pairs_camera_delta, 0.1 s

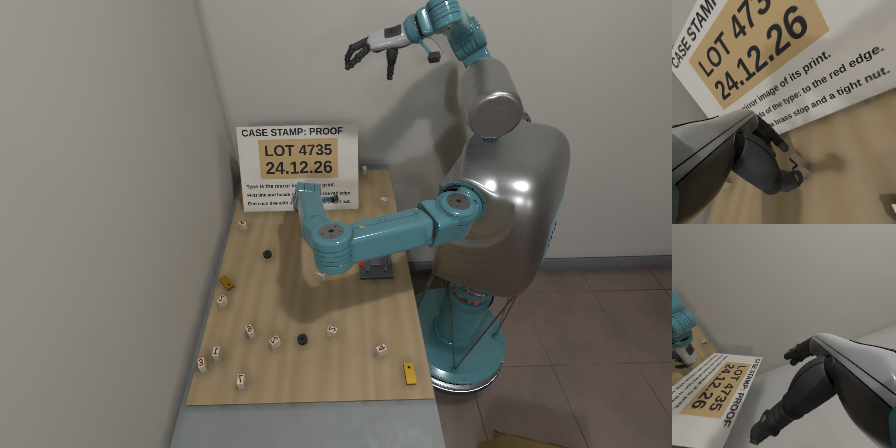R 89 -408 953, -28 37 89, -96 -17 -23, 96, tips 15 -12 123, 21 106 124, 4 106 125. L -111 -21 1238, 2 69 72, 44 64 -63, 21, tips 15 -22 124, 16 -72 125, 6 -43 74. Base. Camera 925, -1 -70 -72

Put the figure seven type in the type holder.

R: position x=+0 y=+0 z=+0 | L: position x=+0 y=+8 z=+8 grip=-5 thumb thumb_x=+0 thumb_y=-4 thumb_z=+0 index index_x=+0 index_y=+4 index_z=+0 middle middle_x=+0 middle_y=+0 middle_z=+0 | base forward=+0 left=+0 turn_left=+0.0
